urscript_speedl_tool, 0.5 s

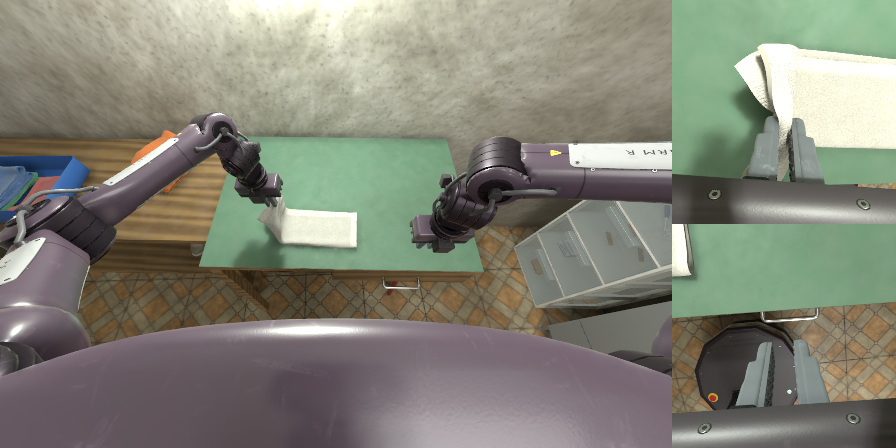R 214 546 258, 0 99 14, 100 0 -1, 16. L -192 618 426, 10 99 12, 99 -9 -6, 8. Base. Head 0 60. Camera 759, 0 87 50, 100 0 0

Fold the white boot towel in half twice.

speedl(in_tool([0.000, 0.001, 0.000, 0.00, 0.00, 0.00]), a=5) # right
rq_move(219) # right
speedl(in_tool([-0.002, 0.106, -0.011, 0.00, 0.03, 0.00]), a=5) # left
rq_move(246) # left
set_base([0.000, 0.000, 0.000])
set_head([0.00, 0.00])
